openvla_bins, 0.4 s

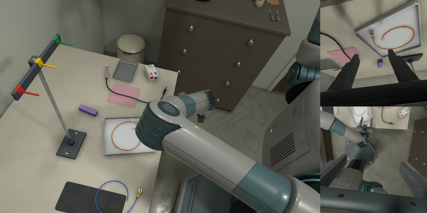R 223 -340 516, -13 57 81, 30 -76 58, 128. L -24 38 1001, -74 23 63, -25 78 -58, 70. Camera 959, 13 -57 -82

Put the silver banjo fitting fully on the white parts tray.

128 128 128 128 128 128 255 138 119 112 128 128 128 139
